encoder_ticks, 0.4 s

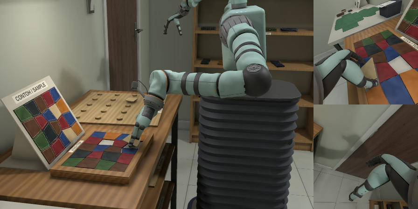R joints 31 142 -25 139 102 -51 90, 360 -376 275, 0 0 -100, 91 -42 0, 81, tips 13 -10 103, 18 89 104, 3 90 105. L joints -19 68 10 120 58 -96 158, 353 539 47, 45 -9 -89, 9 -99 14, 33, tips 13 -8 105, 13 -71 105, 6 -37 55. Torso joints 250. Base. Camera 88 1537 486, 18 -94 -30, -98 -18 0
2401,3659,1766,3634,3208,1468,3076,81,13,-10,103,18,89,104,3,90,105,1834,2824,2162,3410,2709,961,3846,33,13,-8,105,13,-71,105,6,-37,55,250,0,0,2048

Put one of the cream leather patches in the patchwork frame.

2402,3659,1766,3634,3208,1469,3075,81,13,-10,103,18,89,104,3,90,105,1840,2812,2158,3419,2705,934,3857,19,13,-15,104,13,-64,105,5,-37,55,250,0,0,2048
